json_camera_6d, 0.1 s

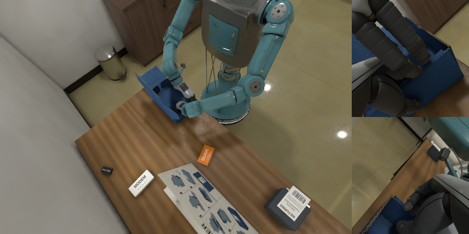R 74 -91 1027, 15 48 87, 63 63 -45, 20, tips 15 28 124, 21 62 124, 4 63 123. L 50 -20 1056, 14 46 88, 67 61 -43, 7, tips 13 -35 125, 21 -55 125, 4 -59 124. Base. Camera 960, -14 -46 -88
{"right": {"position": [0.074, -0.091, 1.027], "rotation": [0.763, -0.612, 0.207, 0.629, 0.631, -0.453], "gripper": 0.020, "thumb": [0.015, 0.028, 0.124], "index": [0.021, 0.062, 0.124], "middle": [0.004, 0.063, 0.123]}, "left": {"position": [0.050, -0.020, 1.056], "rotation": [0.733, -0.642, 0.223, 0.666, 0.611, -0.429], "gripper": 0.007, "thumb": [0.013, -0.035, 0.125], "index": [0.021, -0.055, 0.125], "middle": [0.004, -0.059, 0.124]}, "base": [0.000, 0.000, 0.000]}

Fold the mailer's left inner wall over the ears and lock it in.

{"right": {"position": [0.075, -0.085, 1.043], "rotation": [0.763, -0.615, 0.200, 0.631, 0.641, -0.438], "gripper": 0.025, "thumb": [0.015, 0.027, 0.125], "index": [0.021, 0.068, 0.126], "middle": [0.004, 0.068, 0.125]}, "left": {"position": [0.050, -0.020, 1.056], "rotation": [0.734, -0.642, 0.221, 0.664, 0.612, -0.429], "gripper": 0.000, "thumb": [0.014, -0.043, 0.123], "index": [0.021, -0.049, 0.123], "middle": [0.004, -0.059, 0.124]}, "base": [0.000, 0.000, 0.000]}
